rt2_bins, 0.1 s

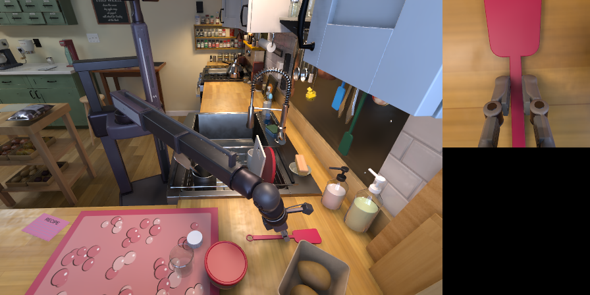R 1035 385 930, 17 39 -90, 92 -39 0, 11. Camera 1304 37 1517, -76 35 -55, 42 91 0

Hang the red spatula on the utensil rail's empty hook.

0 128 128 133 128 128 128 254
